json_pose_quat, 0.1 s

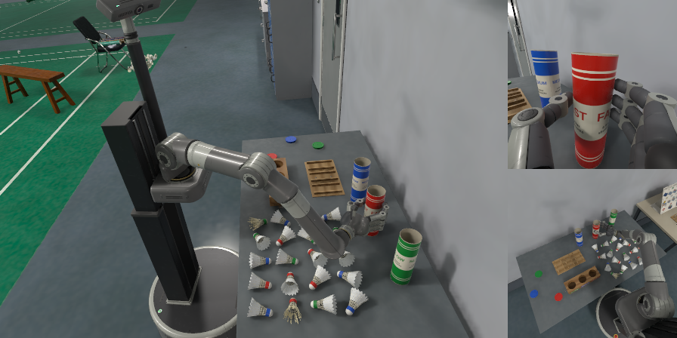R 842 -10 149, 63 78 0, 78 -63 0, 64, tips 0 -44 176, 30 43 178, 0 43 178, -30 43 178. Base. Camera 580 -1069 1133, -16 79 -59, 99 12 -9
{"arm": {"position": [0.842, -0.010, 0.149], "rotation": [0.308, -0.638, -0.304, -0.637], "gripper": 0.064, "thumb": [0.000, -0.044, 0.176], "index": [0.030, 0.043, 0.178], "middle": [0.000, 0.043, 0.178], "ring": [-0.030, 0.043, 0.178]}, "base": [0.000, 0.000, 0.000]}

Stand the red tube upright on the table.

{"arm": {"position": [0.842, -0.011, 0.149], "gripper": 0.066, "thumb": [0.000, -0.046, 0.176], "index": [0.030, 0.045, 0.178], "middle": [0.000, 0.045, 0.178], "ring": [-0.030, 0.045, 0.178]}}
